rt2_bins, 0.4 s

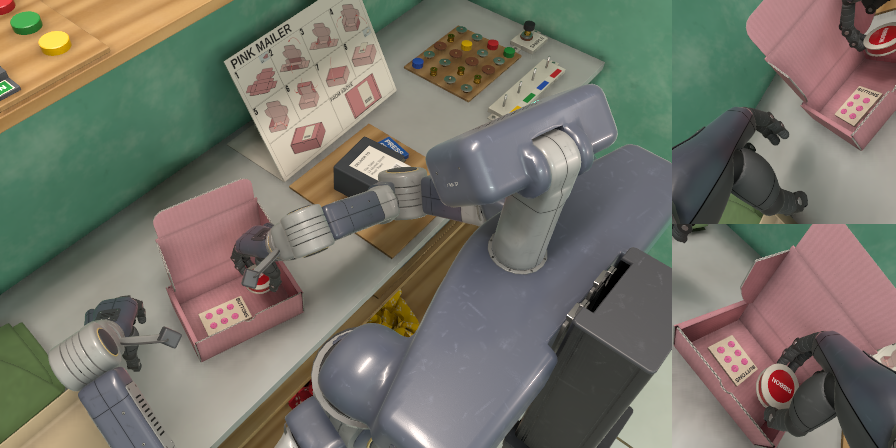R 438 84 129, 0 -1 -100, 100 5 0, 49, tips 14 15 124, 24 80 125, 6 79 125, -10 42 56, -22 41 51. L 479 320 153, 7 -6 -100, -79 61 -9, 68, tips 15 -5 124, 24 -88 125, 6 -88 125, -10 -40 66, -21 -40 59. Base. Camera -130 490 1117, 43 -46 -78, -74 -68 -1

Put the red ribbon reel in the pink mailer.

0 136 125 109 129 127 127 163 128 128 128 128 128 128 128 128 128 128 128 128 128 128 128 128 128 128 128 128 128 75 128 128 128 128 128 128 128 128 128 128 128 128 128 128 128 128 128 128
